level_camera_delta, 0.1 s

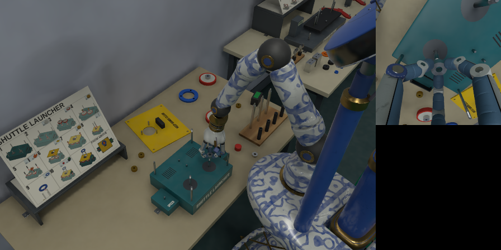R 92 1131 982, -11 99 -4, -86 -8 50, 20, tips 0 -16 146, 16 10 146, -16 10 146. Base. Camera 2022, 0 70 71, 100 0 0

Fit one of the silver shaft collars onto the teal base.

R500505500500500500485t500510496i487492494m513492494 B500500500
